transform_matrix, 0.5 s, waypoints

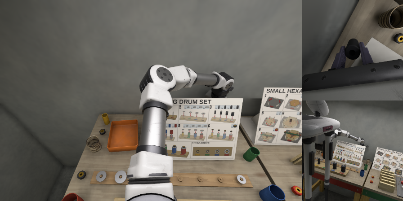R 782 -354 91, 11 -13 -98, -72 -69 1, 33. Base. Head 0 41. Camera 254 0 636, 75 0 -66, 0 -100 0
matrix: 0.680 -0.724 0.112 0.782 -0.712 -0.689 -0.132 -0.354 0.173 0.010 -0.985 0.091; gripper: 0.033
base: 0.000 0.000 0.000
head: -0.001 0.720

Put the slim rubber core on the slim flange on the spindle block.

matrix: 0.681 -0.724 0.111 0.780 -0.712 -0.689 -0.132 -0.354 0.172 0.011 -0.985 0.215; gripper: 0.030
head: -0.002 0.720
